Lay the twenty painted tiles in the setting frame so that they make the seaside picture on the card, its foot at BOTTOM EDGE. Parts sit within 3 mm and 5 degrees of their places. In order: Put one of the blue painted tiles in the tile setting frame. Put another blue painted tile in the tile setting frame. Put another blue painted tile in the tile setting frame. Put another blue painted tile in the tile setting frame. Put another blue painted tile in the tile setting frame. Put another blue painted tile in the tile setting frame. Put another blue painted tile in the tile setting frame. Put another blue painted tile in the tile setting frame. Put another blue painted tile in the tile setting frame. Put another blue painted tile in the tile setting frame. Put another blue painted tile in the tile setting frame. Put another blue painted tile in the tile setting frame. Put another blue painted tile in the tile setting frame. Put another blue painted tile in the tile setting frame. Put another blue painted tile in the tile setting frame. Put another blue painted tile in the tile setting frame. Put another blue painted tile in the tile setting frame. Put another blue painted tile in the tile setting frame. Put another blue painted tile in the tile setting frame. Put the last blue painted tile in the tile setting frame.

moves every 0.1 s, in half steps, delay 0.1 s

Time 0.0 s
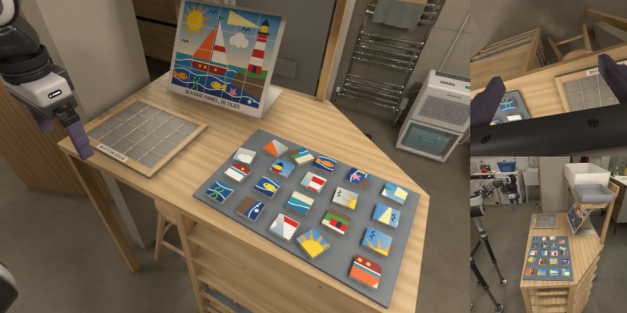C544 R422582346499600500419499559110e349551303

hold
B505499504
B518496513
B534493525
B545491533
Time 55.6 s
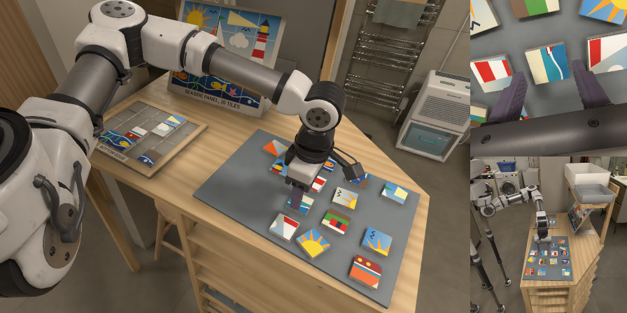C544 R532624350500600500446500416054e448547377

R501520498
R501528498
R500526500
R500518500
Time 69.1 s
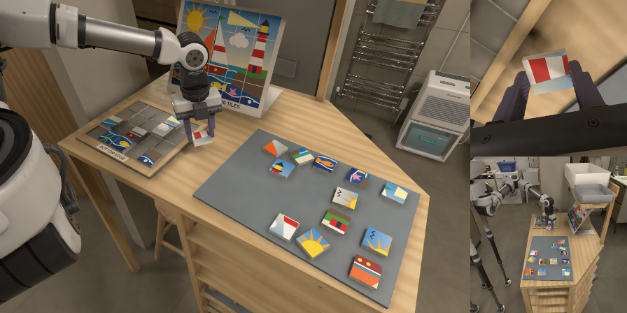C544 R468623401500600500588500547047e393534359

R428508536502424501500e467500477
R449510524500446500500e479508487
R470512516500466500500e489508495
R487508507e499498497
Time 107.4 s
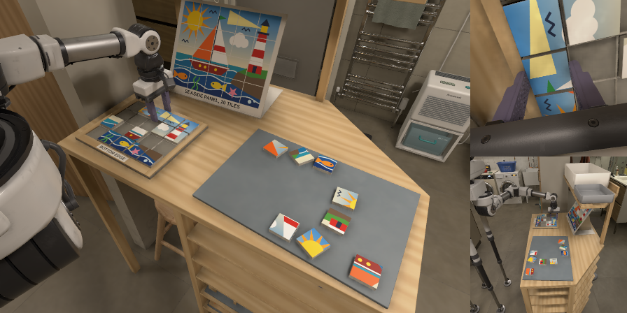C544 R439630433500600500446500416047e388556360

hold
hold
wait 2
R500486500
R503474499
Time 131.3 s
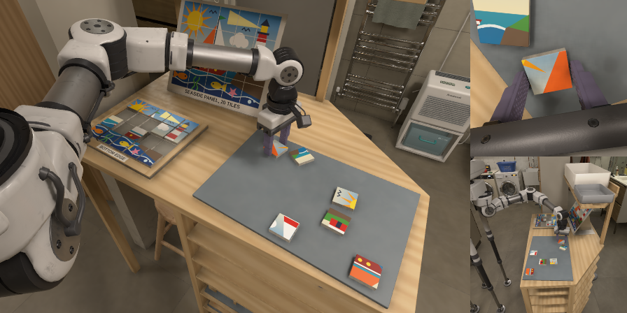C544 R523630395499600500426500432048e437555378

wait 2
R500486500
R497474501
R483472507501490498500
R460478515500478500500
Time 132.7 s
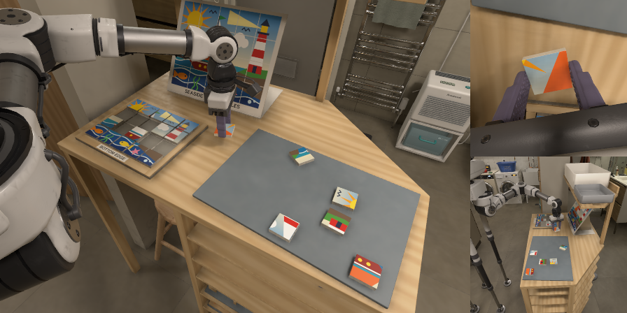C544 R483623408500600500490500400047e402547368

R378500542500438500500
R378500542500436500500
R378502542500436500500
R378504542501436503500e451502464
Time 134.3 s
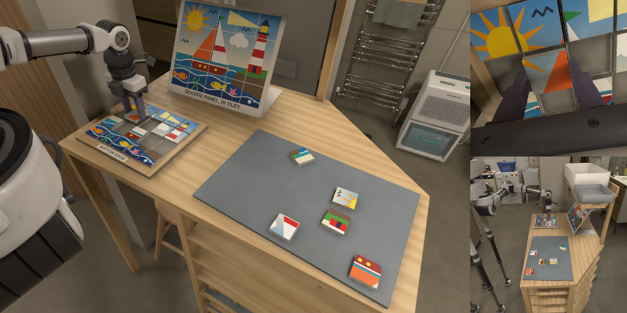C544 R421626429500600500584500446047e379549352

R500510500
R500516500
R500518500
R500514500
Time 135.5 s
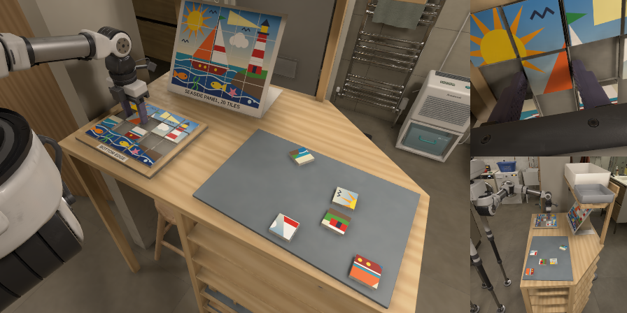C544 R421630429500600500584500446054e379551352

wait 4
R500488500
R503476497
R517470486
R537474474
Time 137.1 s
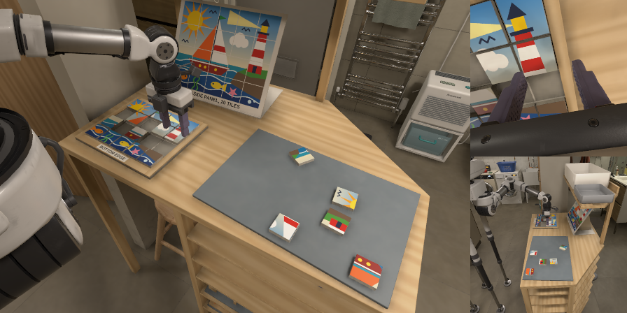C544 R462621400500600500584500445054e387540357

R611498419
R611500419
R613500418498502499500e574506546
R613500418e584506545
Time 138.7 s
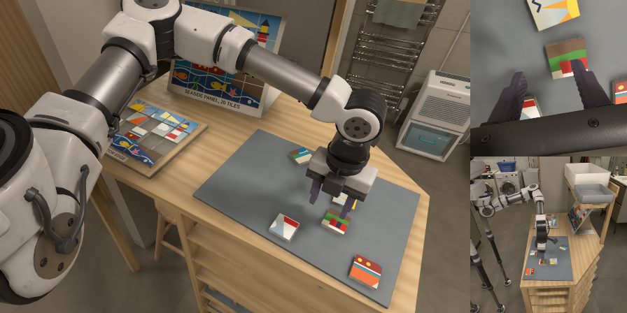C544 R547624339499600500581501442054e467542372

R516506488
R505502497
hold
hold
R500510500
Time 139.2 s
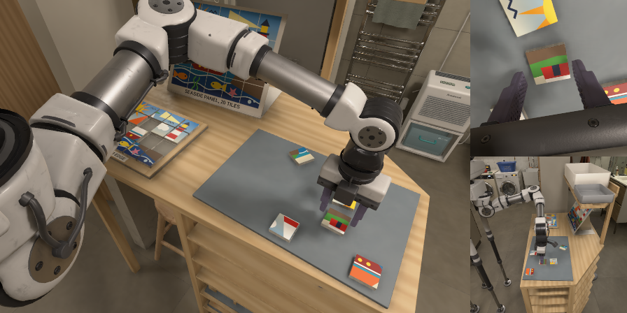C544 R549624338500600500581500442054e470543372

R502520501
R502526501
R500524500
R498518499
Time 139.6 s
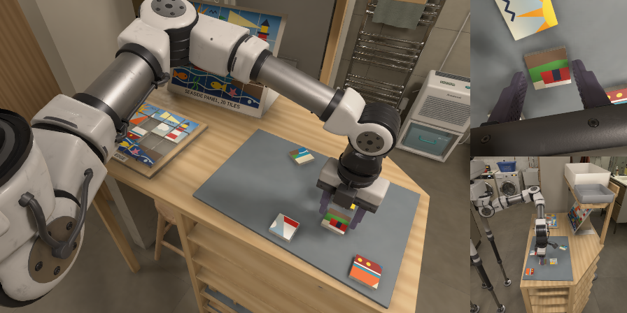C544 R550628338500600500581500442054e470545372

R500510500
hold
hold
R500500500500500500490
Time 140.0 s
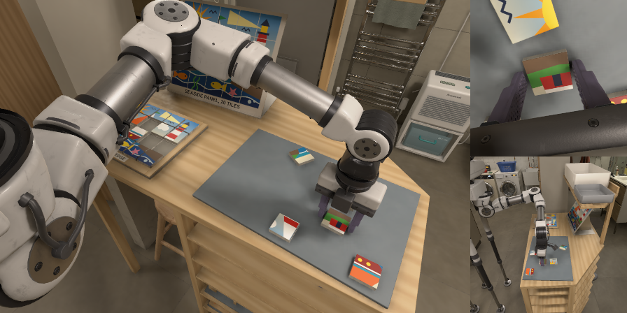C544 R550630338500600500581500442054e471546372

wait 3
R500500500500500500495
hold
hold
R500486500
R497474501500502500500
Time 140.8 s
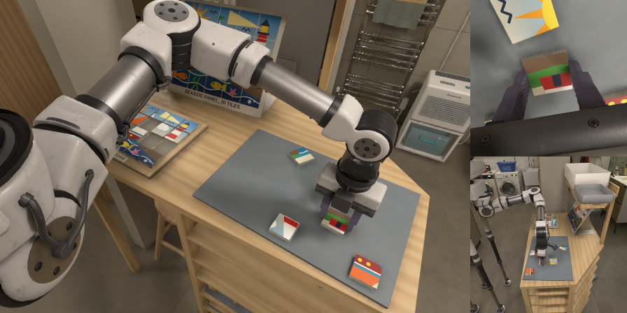C544 R550630338500600500581500442047e471546372

R482470509500514500500
R464478520500530500500
R434486538500556500500
R411488552500578500500
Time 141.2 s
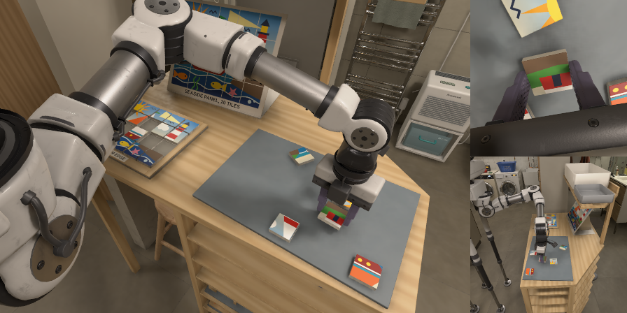C544 R545625340500600500572500431047e462543374

R395490562500590500500
R393492563500594500500
R392494565500596500500
R392494565500596500500
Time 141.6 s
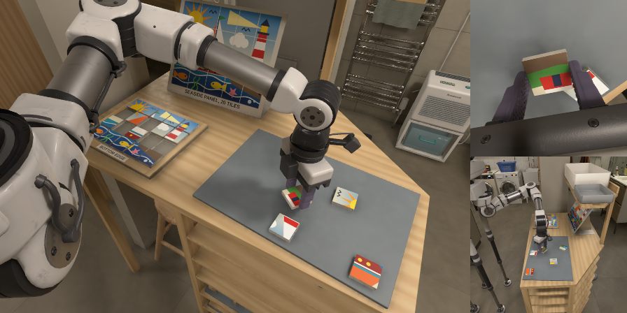C544 R524623352500600500519500402047e437542376

R390496564500596500500
R391498562500598500500
R391500562500598500500
R392500565500598500500
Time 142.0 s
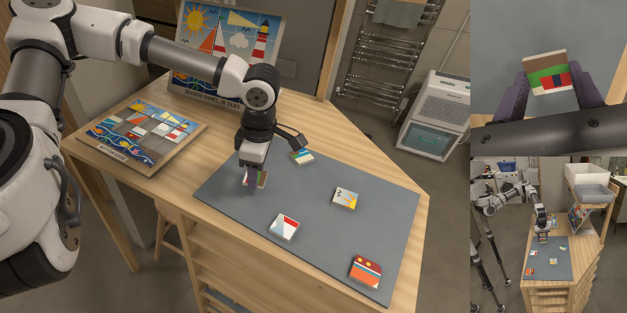C544 R502623365500600500454500411047e412543371

R392500565500596500500
R392502565502596501500
R390504564502598501500
R390504564502598501500
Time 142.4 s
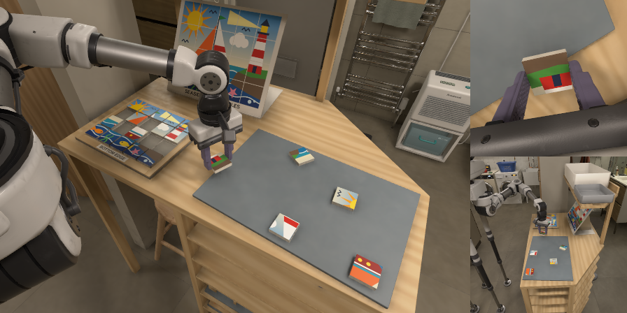C544 R480623378500600500409500458047e391545361

R392504565500598500500
R394504564502596501500
R403506558502586501500
R416508549502574501500
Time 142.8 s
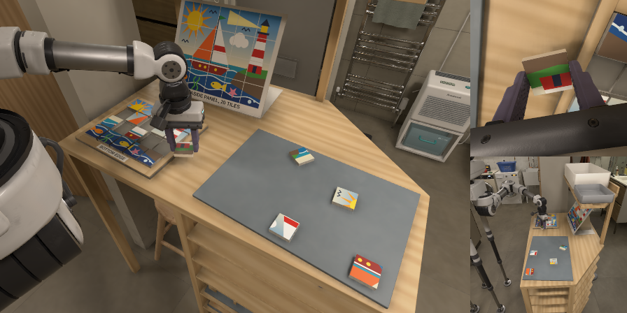C544 R459624390500600500403500523047e378547351

R441512534500554500500
R466512523500534500500
R486508510502516501500
hold
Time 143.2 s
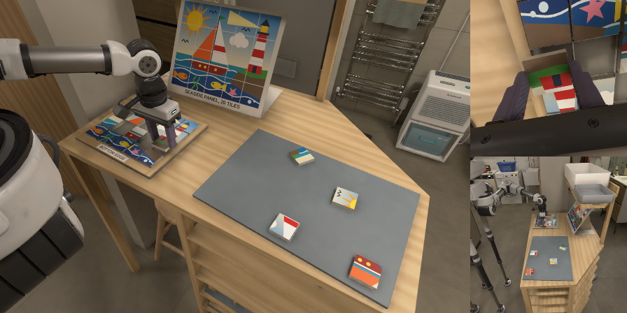C544 R448626397500600500415500553047e375549347

hold
R500500500
hold
R498504499
R498510499
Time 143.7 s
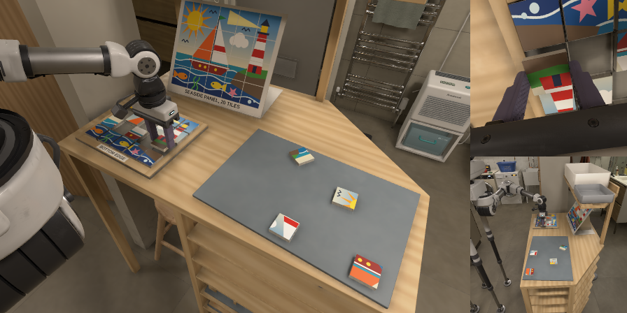C544 R447626397500600500416500554047e374549347

R498518499
R498520499
R500516500
R500508500
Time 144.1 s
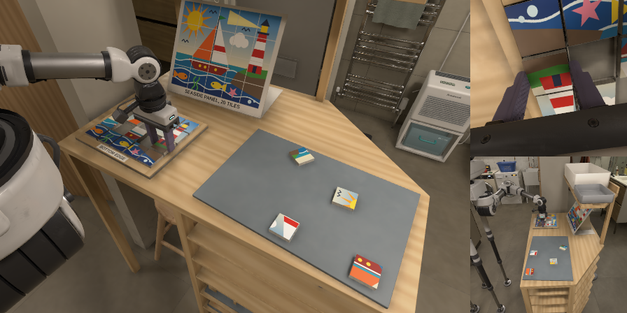C544 R447630397500600500416500554047e374551348

R500506500500500500510
R500502500500500500507
hold
hold
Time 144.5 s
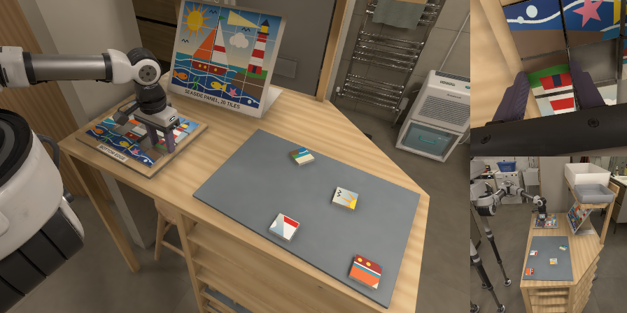C544 R447630397500600500416500554048e374551348

hold
hold
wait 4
R500488500
R503476499
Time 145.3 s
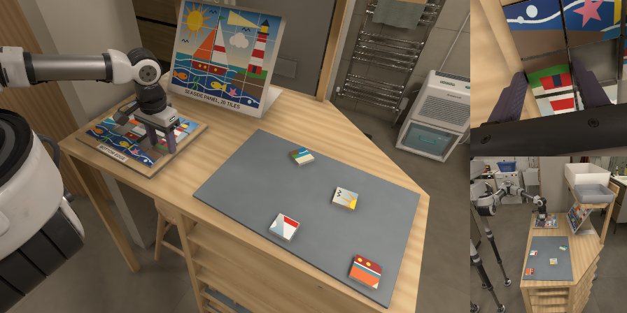C544 R447630397500600500416500554054e374551348

R514470488
R534472473
R563476451e521492521
R586480431
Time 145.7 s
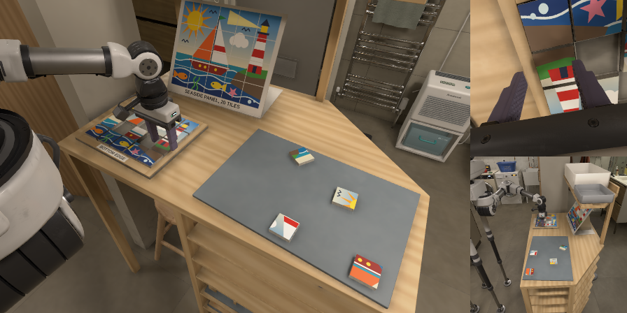C544 R451625393500600501416500554054e376548349

R601484418
R604490415
R606492416498500499500
R606494416
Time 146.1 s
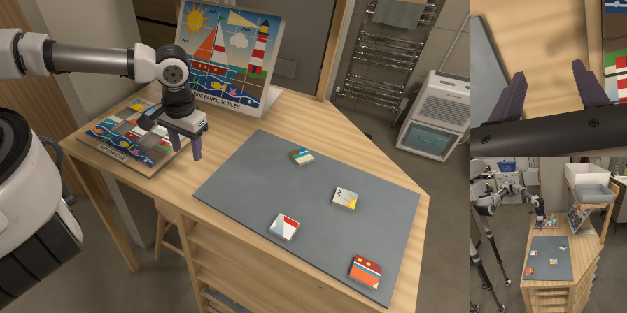C544 R471622378500600501416499554054e387546359

R606496416
R604498415
R604498415
R606498416
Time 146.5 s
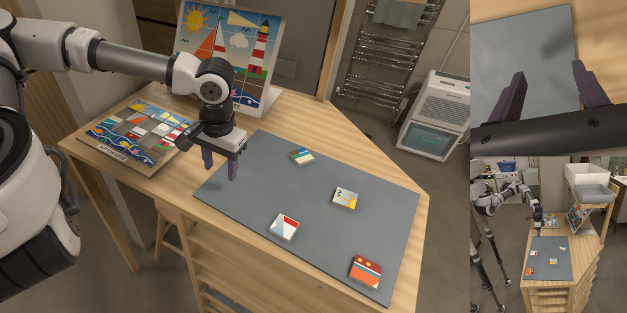C544 R493621361500600501416500554054e408546370

R606500416
R606502416497500501500
R604502415
R605502417
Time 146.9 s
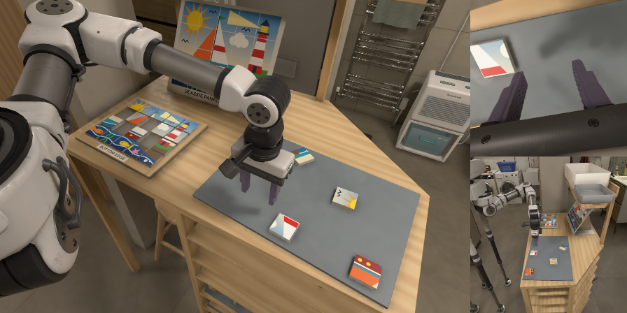C544 R514621344499600500416499554054e436546377

R603504417
R605504417
R606506416
R605506417
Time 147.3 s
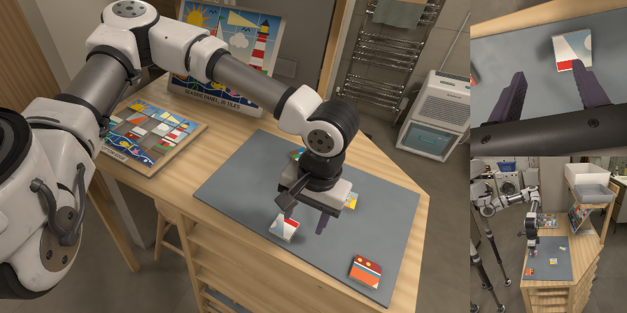C544 R535622327499600500416499554054e465548374

R595506425501500498500
R580506437
R555510456
R534512473
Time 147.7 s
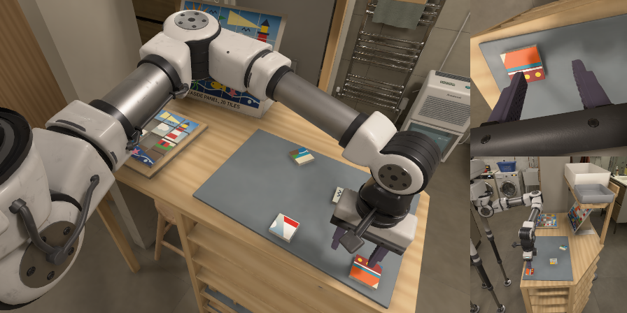C544 R553623313499600500416499554054e485550367

R516508488
hold
hold
hold
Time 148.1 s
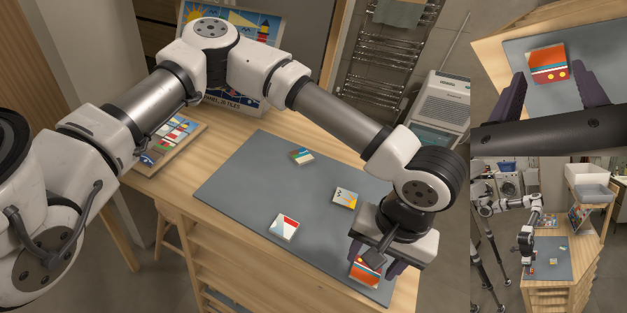C544 R556624311500600500416500554054e487551365

R500508500
R500518500500502500500
R500524500
R500522500
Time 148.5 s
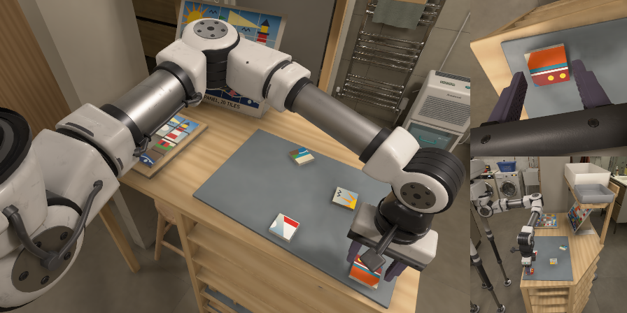C544 R556627311500600500416500554054e487552365

R500514500
R500508500
hold
hold
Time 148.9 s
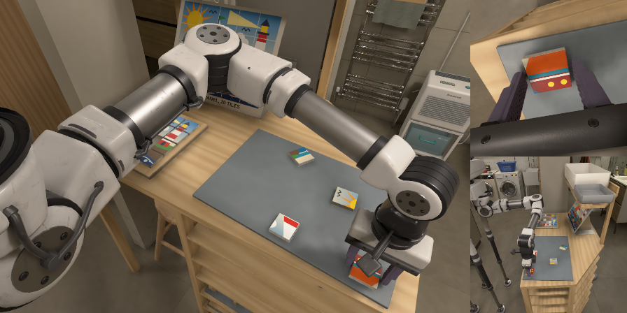C544 R556629311500600500416500554054e487553365

R500500500500500500490
hold
hold
hold
R500500500500500500495
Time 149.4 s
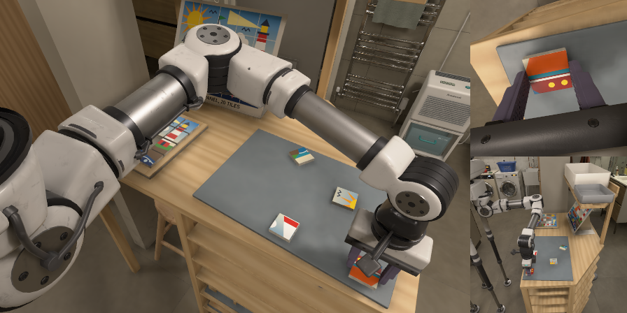C544 R556629311500600500416500554047e487553365

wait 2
R500486500
R497474503500498500500
R484472512500490500500
R465482527500478500500
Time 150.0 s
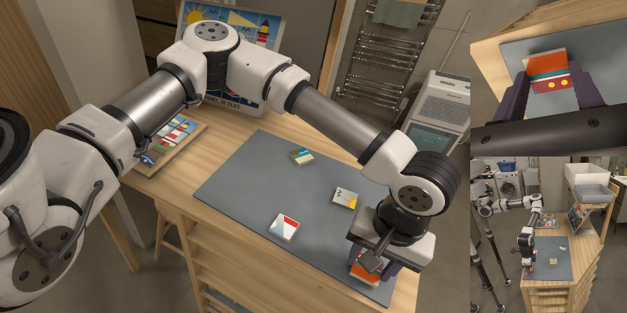C544 R555626311500600500415500552047e486551366

R437488547500460500500
R412490567499444502500
R399490577499436502500e376488543
R395492581499432502500
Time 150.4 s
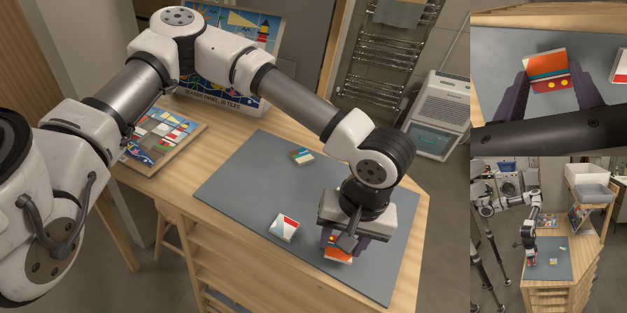C544 R540623323500600500402500521047e467548374

R395496581499432502500
R394496580499432502500
R394496580502432501500
R394496580502432501500
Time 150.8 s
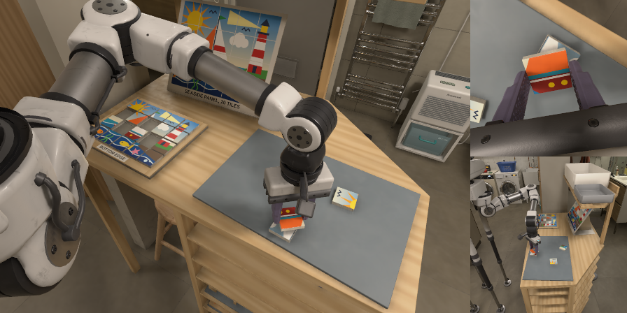C544 R518623339500600500404500473047e439545377

R395498581499432502500
R395498583499432502500
R395498583499434502500
R395498583502434501500
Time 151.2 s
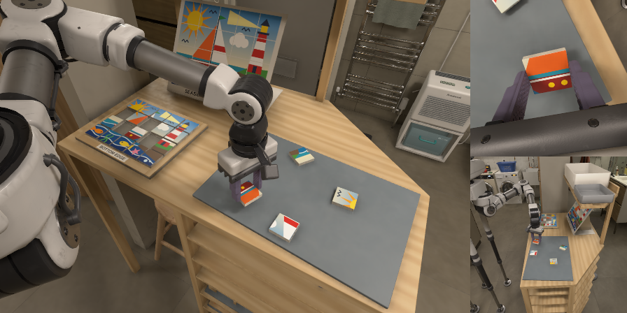C544 R497622356500600500426500432047e411542371

R395498581500432500500
R395500581500432500500
R395500583499432502500
R395502583501432503500
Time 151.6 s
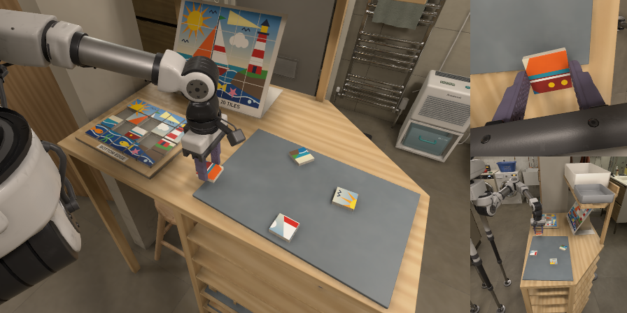C544 R476622372500600500465500406047e390540359

R395502583501432503500e430502443
R395502581502434501500e439504446
R393502582500434500500
R395502583500432500500
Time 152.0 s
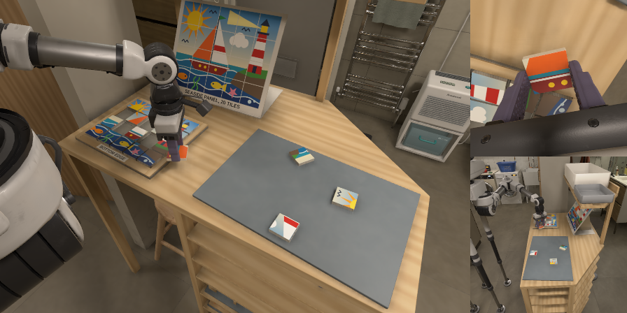C544 R454622388500600500511500401047e377540348

R395504583500432500500
R395504581501432503500
R394504580501432503500
R395506581501434503500
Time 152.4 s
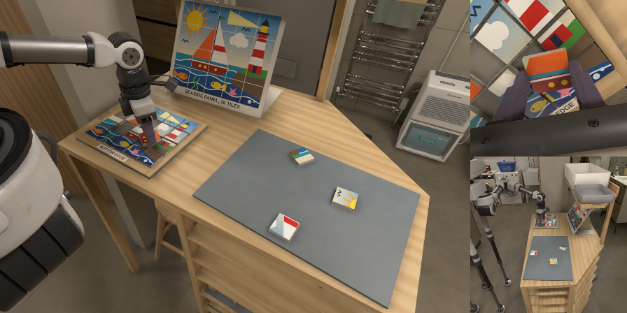C544 R433623404500600500556500417047e372541342

R406506573500440500500
R420508563500450500500
R442508545502464501500
R466508527502478501500
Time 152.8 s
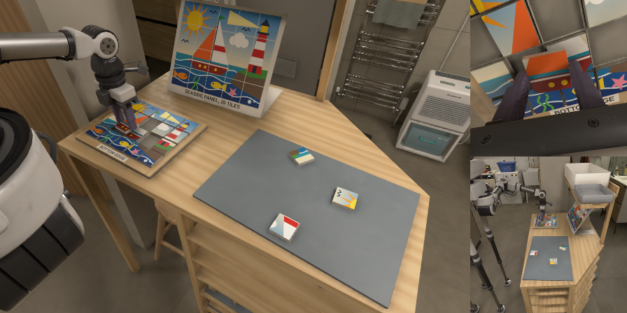C544 R416625416500600499582500442047e371543342

R486506512502490501500
hold
hold
hold
R501506498
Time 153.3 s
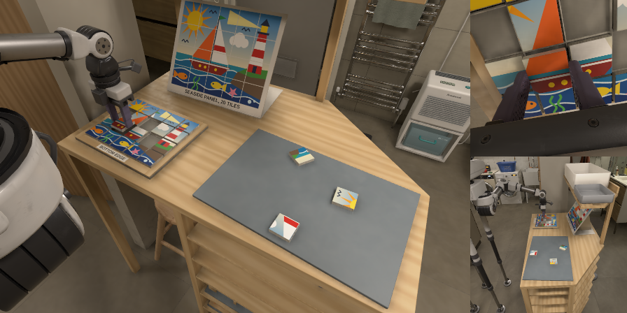C544 R415625418500600500584500446047e371544342

R501512498
R499514497
R500512500
R500508500
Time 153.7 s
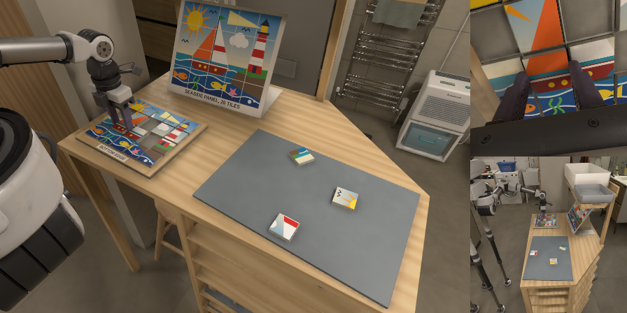C544 R414628418500600500584500446047e371545343

R500506500500500500510
R500504500500500500507
hold
hold
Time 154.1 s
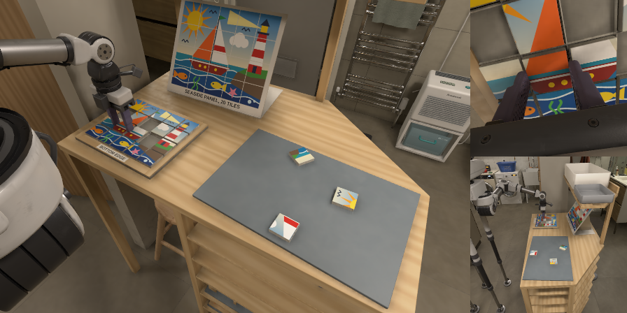C544 R414629418500600500584500446047e371546343

hold
hold
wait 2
R499488502
R503476499500502500500
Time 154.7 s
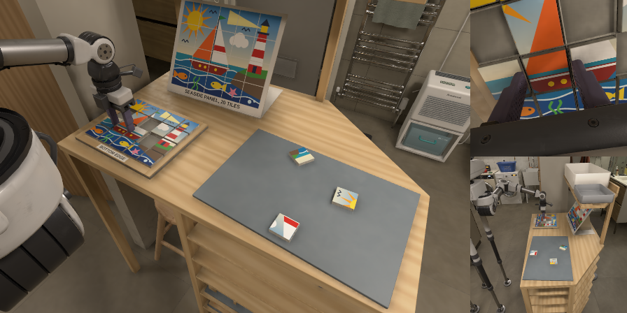C544 R414629418500600500584500446054e371545343

R517472493500510500500
R538478480500524500500
R571484468500542500500
R595488456500558500500
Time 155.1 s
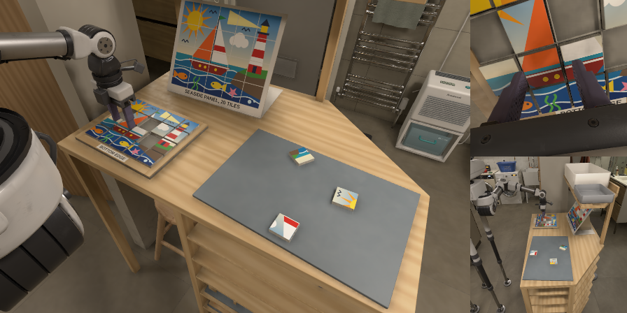C544 R419624415500600500578500437054e372542343

R612490449500568500500
R615492446500572500500
R617494446498572499500
R617496446498572499500
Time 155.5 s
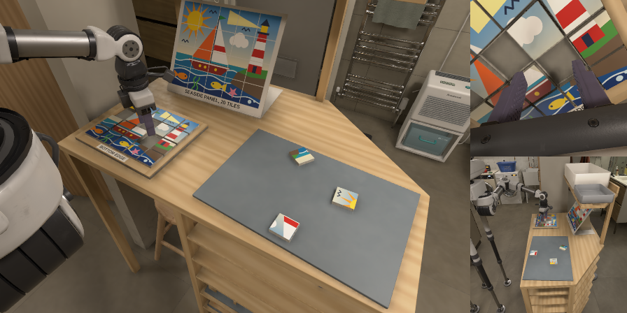C544 R441622405500600501541501409054e377541348

R617496446500572500500
R617496446500572500500
R617496446500570500500
R617498446498570499500
